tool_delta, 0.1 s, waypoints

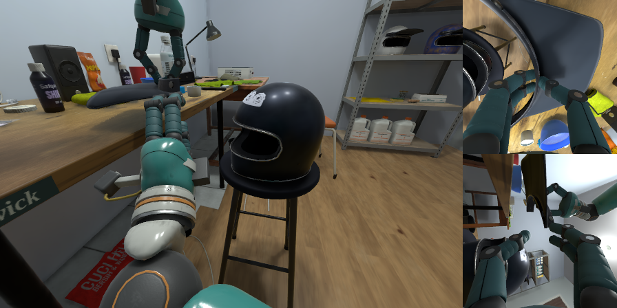R -87 74 286, -13 -37 92, -10 -92 -38, 30, tips 0 -24 146, 12 23 147, -12 22 147. L -155 23 422, -19 98 3, -98 -19 -5, 0, tips 0 4 143, 12 -11 146, -12 -10 146. Camera 107, 0 44 90, 100 0 0

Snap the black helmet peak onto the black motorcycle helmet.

R503501496501504500501t500500500i500499500m500499500 L497441490500504475500t500477486i500522488m500524488
